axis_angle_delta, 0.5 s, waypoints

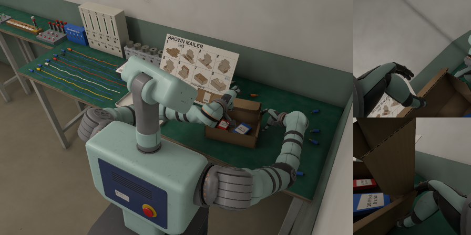R 647 -168 56, -9 52 -85, 85 49 21, 68, tips 13 -1 104, 17 79 105, 3 80 105. L 526 -74 242, 66 -8 -75, -75 2 -67, 59, tips 13 -4 104, 17 -75 105, 4 -75 105. Base. Camera -354 -361 1037, 60 40 -70, 51 -86 -5

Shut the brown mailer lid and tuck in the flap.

right position: 0.0 0.1 0.0; rotation: 0.64 -0.03 -0.77 0.7; gripper: 6.7; thumb: 0.0 0.0 0.0; index: 0.0 0.0 0.0; middle: 0.0 0.0 0.0
left position: 3.7 -0.8 -0.1; rotation: 0.11 0.99 0.04 20.4; gripper: 5.9; thumb: 0.0 0.0 0.0; index: 0.0 0.0 0.0; middle: 0.0 0.0 0.0
base: 0.0 -0.1 0.0
